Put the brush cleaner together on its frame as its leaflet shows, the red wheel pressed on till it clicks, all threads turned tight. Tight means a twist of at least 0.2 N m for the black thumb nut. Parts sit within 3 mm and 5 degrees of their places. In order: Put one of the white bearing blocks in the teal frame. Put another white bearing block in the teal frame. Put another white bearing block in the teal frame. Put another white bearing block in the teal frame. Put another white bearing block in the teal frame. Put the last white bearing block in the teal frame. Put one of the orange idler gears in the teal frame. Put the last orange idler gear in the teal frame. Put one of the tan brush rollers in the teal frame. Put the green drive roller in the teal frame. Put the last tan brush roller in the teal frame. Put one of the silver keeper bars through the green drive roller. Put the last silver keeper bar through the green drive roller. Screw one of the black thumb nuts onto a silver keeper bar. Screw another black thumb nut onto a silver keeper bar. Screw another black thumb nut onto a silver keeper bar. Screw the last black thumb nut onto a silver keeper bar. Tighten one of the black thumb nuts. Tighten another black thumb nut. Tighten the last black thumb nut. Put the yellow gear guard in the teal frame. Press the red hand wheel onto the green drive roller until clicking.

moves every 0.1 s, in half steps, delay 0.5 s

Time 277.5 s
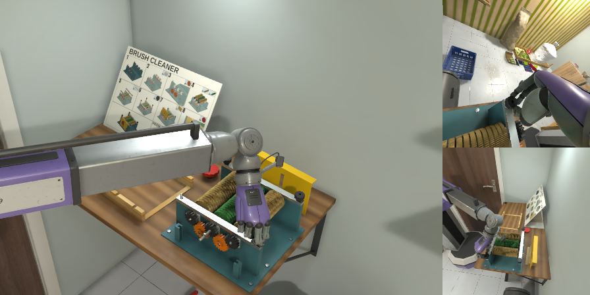C536 R535708436500600499520499402008t504537619i524564623m506557621r492528565l483531557e503656453

Rt501500500r500500501l500501502
R497492500t499502500i500499500m500499500
R494466500503498500500
R480450508504492501500l500500501
R446456531510478504500
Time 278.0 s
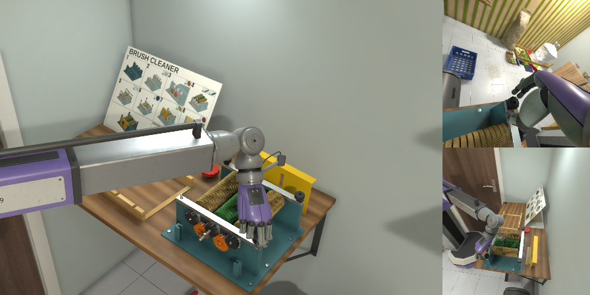C536 R536708437500600499521499402039t516520622i524574623m506575623r492531578l482532569e504656453

R412476554513464507500
R391492566516454510500
R385498569517450511500
R385502572518446510500
R385504572518444510500
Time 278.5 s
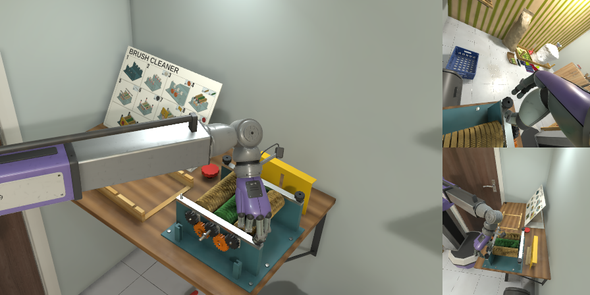C536 R532701439499600502527503404036t516522622i524573623m506574623r491531578l482532570e498649453

R385506572517444511500
R385508572517442511500
R385508572517440508500
R384510573518438507500
R385510575518438507500
